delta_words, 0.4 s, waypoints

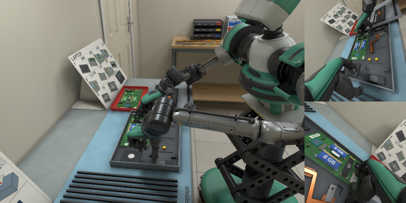R -22 509 816, -2 100 0, -99 -2 10, 11, tips 18 29 106, 18 64 107, 6 45 62, -10 42 56, -22 42 51. L -21 451 516, 2 100 0, 53 -1 -84, 46, tips 15 -16 125, 24 -77 126, 6 -78 125, -10 -40 66, -22 -39 60. Base. Camera 1330, -1 47 88, 100 2 0

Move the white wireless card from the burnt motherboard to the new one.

R up 4 tipaway 0 open 2t500499500i499502501m500499501r500500500l500500500 L left 1 up 1 ccw 1 open 1t500500500i500500500m500500500r500499500l500499500 B501500500
